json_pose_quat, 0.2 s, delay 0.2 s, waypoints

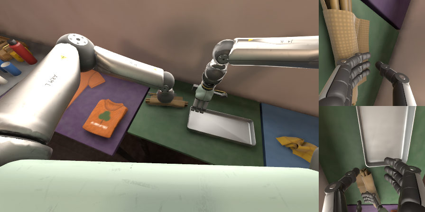R 487 -199 104, 1 1 -100, -96 27 0, 60, tips 0 -39 145, 23 38 146, 0 38 147, -23 38 147. L 591 -29 53, 63 -5 -77, 77 -7 63, 10, tips 0 17 145, 23 -11 145, 0 -11 145, -23 -10 145. Base. Camera 123 1 659, 53 2 -85, 3 -100 0
{"right": {"position": [0.487, -0.199, 0.104], "rotation": [0.005, -0.604, 0.797, 0.002], "gripper": 0.060, "thumb": [0.000, -0.039, 0.145], "index": [0.023, 0.038, 0.146], "middle": [0.000, 0.038, 0.147], "ring": [-0.023, 0.038, 0.147]}, "left": {"position": [0.591, -0.029, 0.053], "rotation": [0.247, 0.696, 0.635, 0.228], "gripper": 0.010, "thumb": [0.000, 0.017, 0.145], "index": [0.023, -0.011, 0.145], "middle": [0.000, -0.011, 0.145], "ring": [-0.023, -0.010, 0.145]}, "base": [0.000, 0.000, 0.000]}

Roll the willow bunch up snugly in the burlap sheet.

{"right": {"rotation": [0.002, -0.604, 0.797, 0.003], "gripper": 0.061, "thumb": [0.000, -0.040, 0.145], "index": [0.023, 0.037, 0.147], "middle": [0.000, 0.038, 0.146], "ring": [-0.023, 0.038, 0.146]}, "left": {"position": [0.636, -0.033, 0.039], "rotation": [0.293, 0.681, 0.614, 0.270], "gripper": 0.019, "thumb": [0.000, 0.018, 0.145], "index": [0.023, -0.020, 0.148], "middle": [0.000, -0.021, 0.148], "ring": [-0.023, -0.021, 0.147]}, "base": [0.000, -0.001, 0.000]}
